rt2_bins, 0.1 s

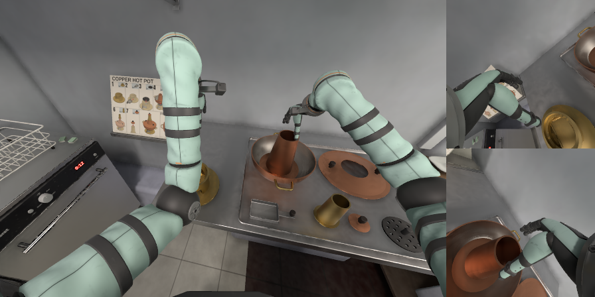R 597 -242 1076, 0 0 -100, 100 6 0, 81, tips 13 -10 103, 20 89 104, 5 90 105. L 549 68 1152, 0 0 -100, -100 0 0, 76, tips 13 5 105, 20 -84 106, 5 -83 105. Base. Head 0 37. Camera 132 -2 1404, 74 0 -67, 0 -100 0

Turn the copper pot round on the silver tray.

0 128 128 122 128 128 128 0 128 128 128 128 128 128 128 128 128 128 128 128 128 128 128 16 128 128 128 128 128 128 128 128 128 128 128 128 128 128
